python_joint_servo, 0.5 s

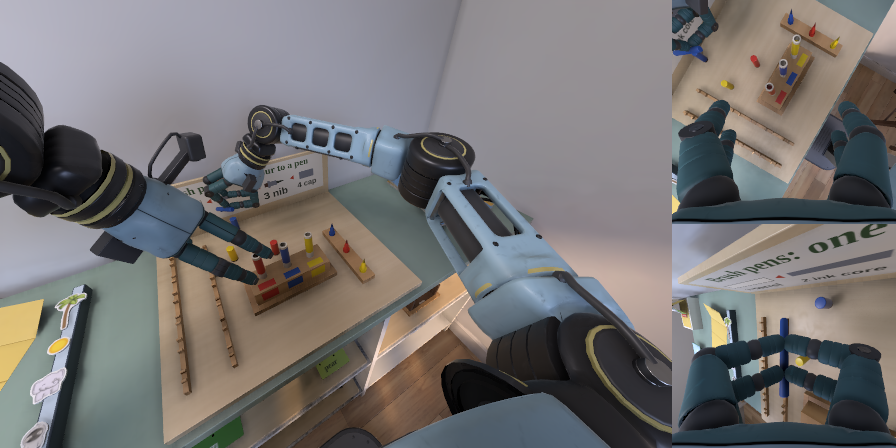R joints 100 28 -94 67 -62 60 -53, 632 -44 144, 24 58 -78, 2 -80 -60, 0, tips 19 -6 108, 19 7 108, -19 8 109, -19 -8 109. L joints 94 26 -59 114 -87 94 -61, 394 -19 234, 23 -40 -89, -87 -50 0, 112, tips 18 65 131, 19 -65 131, -19 -65 131, -19 65 131. Torso joints 582. Base. Camera 126 -43 470, 64 -38 -67, -51 -86 0
right.servo_j([1.743, 0.486, -1.643, 1.162, -1.075, 1.051, -0.922])
right.gripper.move(0.000)
right.move_thumb(0.019, -0.006, 0.108)
right.move_index(0.019, 0.007, 0.108)
right.move_middle(-0.019, 0.008, 0.109)
right.move_ring(-0.019, -0.008, 0.109)
left.servo_j([1.638, 0.460, -1.038, 1.986, -1.518, 1.637, -1.072])
left.gripper.move(0.112)
left.move_thumb(0.018, 0.065, 0.131)
left.move_index(0.019, -0.065, 0.131)
left.move_middle(-0.019, -0.065, 0.131)
left.move_ring(-0.019, 0.065, 0.131)
torso.move(0.582)
base.move(0.000, 0.000, 0.000)

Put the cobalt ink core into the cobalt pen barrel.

right.servo_j([1.786, 0.813, -1.634, 1.455, -0.785, 1.086, -0.200])
right.move_index(0.019, 0.007, 0.107)
right.move_middle(-0.019, 0.006, 0.108)
right.move_ring(-0.019, -0.006, 0.108)
left.servo_j([1.640, 0.459, -1.038, 1.985, -1.517, 1.638, -1.072])
